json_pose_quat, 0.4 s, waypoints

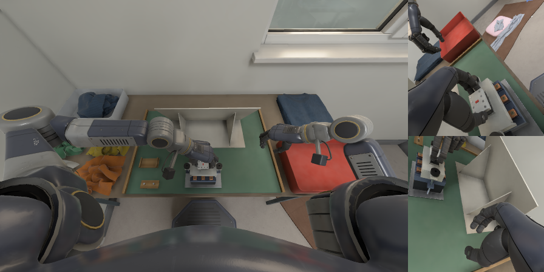R 347 -264 987, 0 0 -100, 57 82 0, 33, tips 15 23 124, 24 71 125, 7 71 125, -10 40 66, -21 39 60. L 290 3 953, 1 -1 -100, 2 100 -1, 37, tips 15 -21 124, 23 -73 125, 6 -73 125, -10 -43 56, -22 -42 50. Base. Head 0 58. Camera 101 -1 1472, 53 0 -85, 0 -100 0
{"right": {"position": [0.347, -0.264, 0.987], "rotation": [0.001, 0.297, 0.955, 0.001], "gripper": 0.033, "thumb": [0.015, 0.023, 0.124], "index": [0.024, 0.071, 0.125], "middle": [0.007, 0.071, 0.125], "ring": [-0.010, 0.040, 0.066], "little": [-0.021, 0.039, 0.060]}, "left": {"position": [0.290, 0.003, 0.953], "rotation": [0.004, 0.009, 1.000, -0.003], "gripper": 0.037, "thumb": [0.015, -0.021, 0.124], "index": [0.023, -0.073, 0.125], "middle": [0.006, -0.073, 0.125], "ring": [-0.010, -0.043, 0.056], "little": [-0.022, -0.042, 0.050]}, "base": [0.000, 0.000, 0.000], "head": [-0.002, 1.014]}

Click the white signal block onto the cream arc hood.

{"right": {"position": [0.348, -0.264, 0.987], "ring": [-0.010, 0.040, 0.065]}, "left": {"position": [0.289, 0.003, 0.942], "gripper": 0.022, "thumb": [0.020, -0.064, 0.106], "index": [0.021, -0.050, 0.119], "middle": [0.005, -0.052, 0.117], "ring": [-0.010, -0.043, 0.055], "little": [-0.021, -0.042, 0.051]}}
